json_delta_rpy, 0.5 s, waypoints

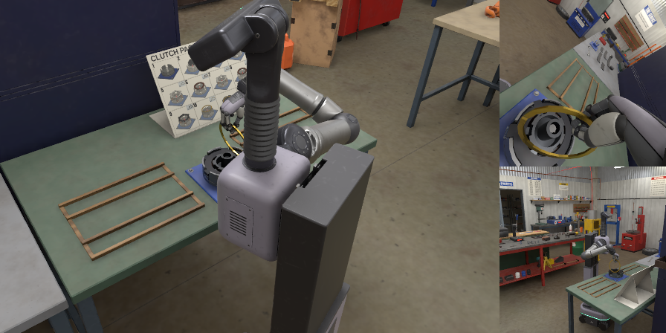R 325 -314 176, 0 0 -100, 50 87 0, 0, tips 13 37 103, 19 45 105, 5 43 105, -8 36 47. Base. Camera -307 620 928, 41 -67 -62, -84 -54 2

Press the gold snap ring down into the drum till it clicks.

{"arm": {"position": {"x": 17.7, "y": 46.8, "z": -40.0}, "rotation": {"roll": -0.1, "pitch": -0.1, "yaw": 0.2}, "thumb": {"thumb_x": 0.1, "thumb_y": 0.7, "thumb_z": -0.4}, "index": {"index_x": -0.2, "index_y": -1.5, "index_z": -0.4}, "middle": {"middle_x": 0.0, "middle_y": -0.8, "middle_z": 0.1}, "ring": {"ring_x": 0.0, "ring_y": -1.0, "ring_z": 3.1}}, "base": {"forward": -0.2, "left": -0.3, "turn_left": 0.0}}
